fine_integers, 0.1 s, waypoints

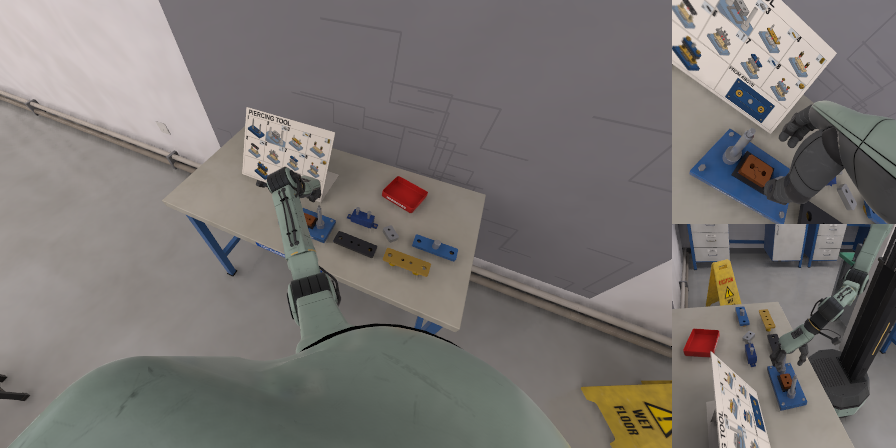R 612 458 936, -1 -1 -100, 100 7 -1, 68, tips 19 13 149, 31 99 150, 9 100 150, -13 49 80. Base. Camera 94 37 1713, 51 29 -81, 49 -87 0
61207,45761,93595,21362,22997,-184,6757,1939,1288,14854,3060,9949,14981,850,9960,14991,-1336,4873,7959,0,0,0

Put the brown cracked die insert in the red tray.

61225,46627,87735,21383,22997,-1,6836,1960,1187,14847,3059,10031,14952,849,9952,14993,-1334,4873,7969,0,-1,-1
